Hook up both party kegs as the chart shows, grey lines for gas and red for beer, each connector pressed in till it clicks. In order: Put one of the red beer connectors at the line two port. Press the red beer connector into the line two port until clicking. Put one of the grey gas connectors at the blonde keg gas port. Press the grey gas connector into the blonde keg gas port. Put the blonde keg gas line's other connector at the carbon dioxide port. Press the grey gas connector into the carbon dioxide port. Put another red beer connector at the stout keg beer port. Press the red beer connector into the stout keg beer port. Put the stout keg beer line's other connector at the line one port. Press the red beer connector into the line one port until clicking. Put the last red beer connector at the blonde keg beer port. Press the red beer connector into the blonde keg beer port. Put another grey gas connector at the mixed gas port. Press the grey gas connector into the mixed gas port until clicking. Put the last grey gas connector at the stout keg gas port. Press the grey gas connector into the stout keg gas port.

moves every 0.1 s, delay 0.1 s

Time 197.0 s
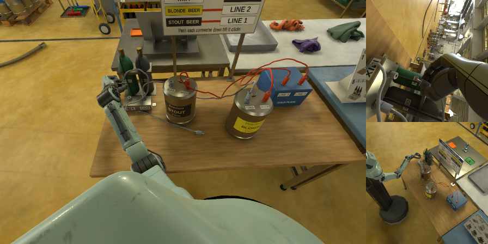C554 R417656424540547579411499545015t520541648i531575649m508574649r487551567e470639297 E549554

hold
hold
hold
R501501500500500499500
hold
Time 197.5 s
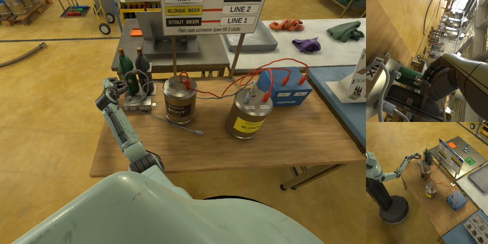C554 R417658425543544579412500547015t520541648i531575649m508574649r487551567e469639297 E549554

R501504500503500498500
R501508500507500496500
R500512499510500494500
R500515499511500492500
R499516499511500493500
